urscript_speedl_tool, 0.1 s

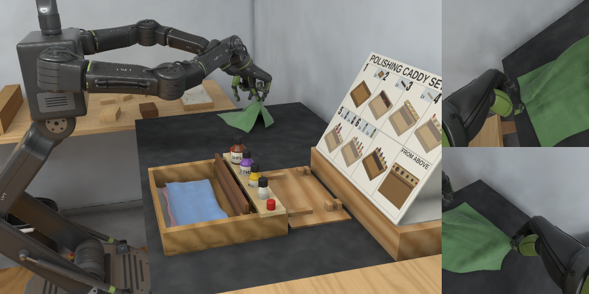R 114 474 1571, -3 100 6, 97 1 24, 0, tips 16 47 123, 16 61 125, 6 45 63, -10 43 56, -22 42 51. L 69 527 1767, 2 100 -5, -97 0 -26, 19, tips 15 -23 124, 15 -70 126, 7 -44 74, -10 -40 66, -21 -39 60. Base. Camera 591, -2 39 92, 100 5 0

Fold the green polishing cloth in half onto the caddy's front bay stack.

speedl(in_tool([0.009, 0.013, -0.026, 0.00, 0.00, 0.00]), a=5) # right
rq_move(255) # right
set_thumb([0.000, 0.000, 0.000]) # right
set_index([0.000, 0.000, 0.000]) # right
set_middle([0.000, 0.000, 0.000]) # right
set_ring([0.000, 0.000, 0.000]) # right
set_little([0.000, 0.000, 0.000]) # right
speedl(in_tool([0.000, 0.000, 0.000, 0.00, 0.00, 0.00]), a=5) # left
rq_move(205) # left
set_thumb([0.000, 0.000, 0.000]) # left
set_index([0.000, 0.000, 0.000]) # left
set_middle([0.000, 0.000, 0.000]) # left
set_ring([0.000, 0.000, 0.000]) # left
set_little([0.000, 0.000, 0.000]) # left
set_base([0.000, 0.000, 0.00])
